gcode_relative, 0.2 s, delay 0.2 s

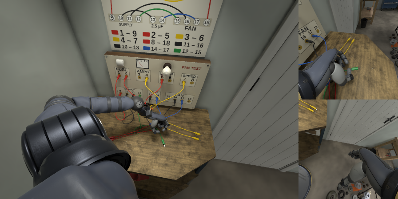R 361 -193 160, -14 -6 -99, 98 10 -14, 96, tips 15 -12 123, 21 106 124, 4 106 125, -13 107 122, -28 104 102. L 401 309 74, -21 -45 -87, -96 28 9, 7, tips 18 -31 107, 18 -62 108, 6 -43 74, -10 -40 66, -21 -39 60. Base. Head 49 46. Camera 103 61 728, 46 53 -72, 76 -65 0

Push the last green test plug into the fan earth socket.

T2 G91 G1 X-0.2 Y0.7 Z-13.6 A-0.3 B-1.5 C-3.1 S7.1
